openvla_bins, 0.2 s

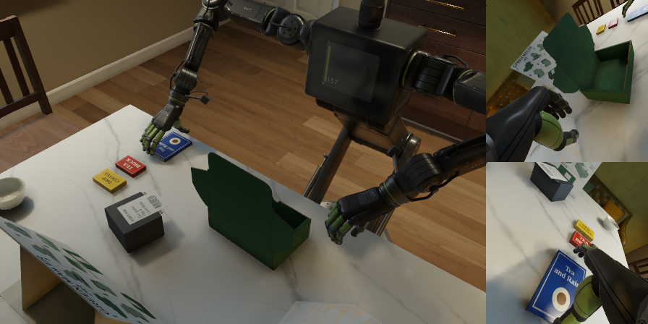R -243 -58 1558, -3 79 62, -63 46 -62, 96, tips 15 -35 108, 21 128 108, 4 128 110, -13 129 106, -30 123 85. L 230 156 1058, -14 77 62, 99 7 13, 31, tips 15 -24 125, 21 -70 125, 4 -69 125, -12 -71 121, -27 -73 109. Base. Camera 1713, 1 -77 -64

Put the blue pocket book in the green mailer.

127 132 132 128 128 128 255 128 129 129 128 128 128 128 128 128 128 128 128 128 128 128 128 128 128 128 128 128 82 128 128 128 128 128 128 128 128 128 128 128 128 128 128 128 128 128 128
